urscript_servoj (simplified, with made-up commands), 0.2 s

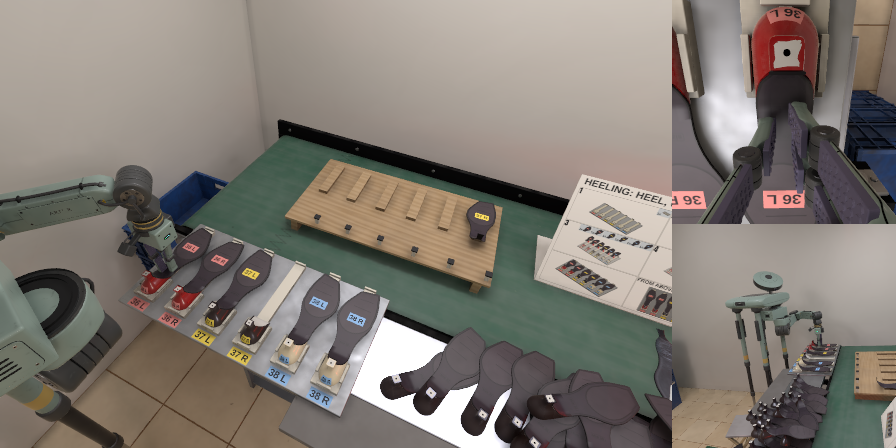R joints -112 95 78 141 -102 -95 -47, 448 200 71, -1 1 -100, -29 96 1, 13. Torso joints 598. Base. Camera 303 -475 783, 54 46 -70, 68 -74 3
servoj([-1.9569, 1.6543, 1.3528, 2.4557, -1.7886, -1.6576, -0.8142])
rq_move(228)
set_torso([0.598])
set_base([0.000, 0.000, 0.0000])

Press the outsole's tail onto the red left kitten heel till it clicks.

servoj([-1.9641, 1.6411, 1.3673, 2.4665, -1.7705, -1.6419, -0.8156])
rq_move(229)
set_torso([0.597])
set_base([0.000, 0.000, -0.0003])
